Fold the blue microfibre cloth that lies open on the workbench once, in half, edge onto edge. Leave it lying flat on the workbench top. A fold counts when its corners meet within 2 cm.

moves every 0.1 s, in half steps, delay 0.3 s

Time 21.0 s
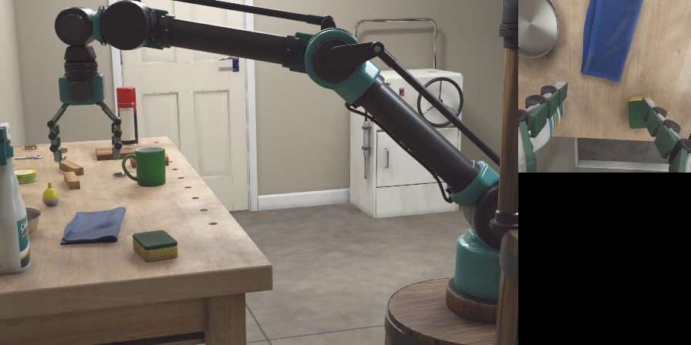C512 R413573626500600500600500509101

hold
hold
hold
hold
hold
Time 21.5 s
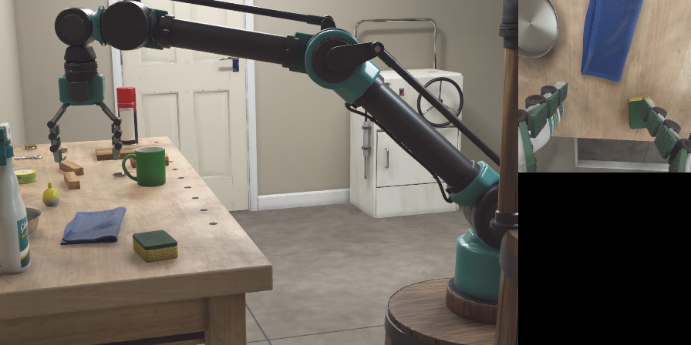C512 R413573626500600500600500509101

hold
hold
hold
hold
hold
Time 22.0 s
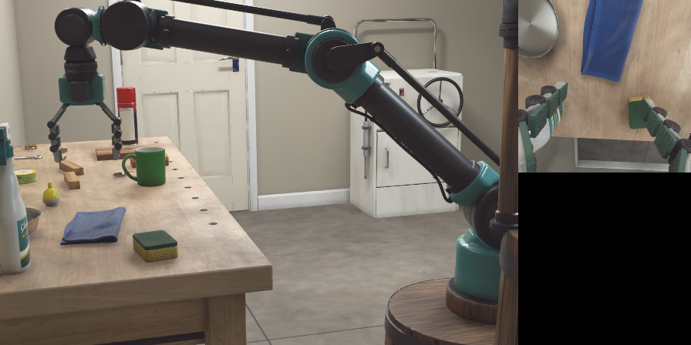C512 R413573626500600500600500509101

done
